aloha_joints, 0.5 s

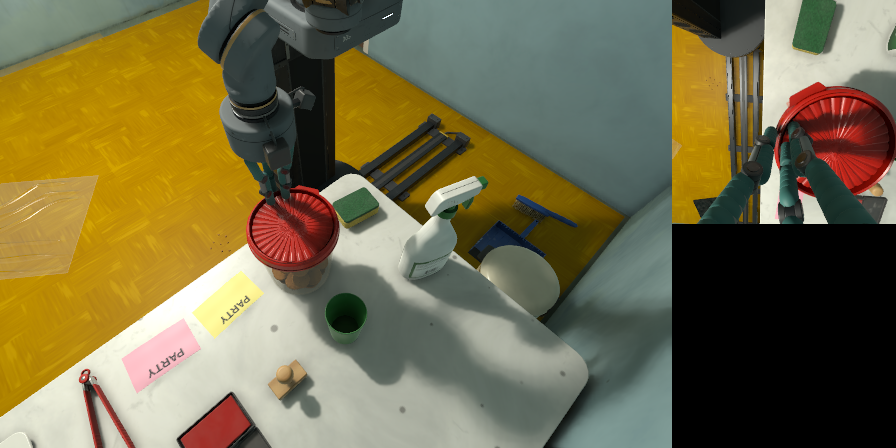R joints 35 26 27 119 -13 42 -27, 337 -367 186, -3 1 -100, 69 72 -1, 18. Torso joints 773. Camera 711 -557 710, -40 36 -84, 67 74 0
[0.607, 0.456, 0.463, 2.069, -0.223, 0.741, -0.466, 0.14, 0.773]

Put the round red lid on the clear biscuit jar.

[0.609, 0.465, 0.469, 2.090, -0.193, 0.696, -0.479, 0.00, 0.773]
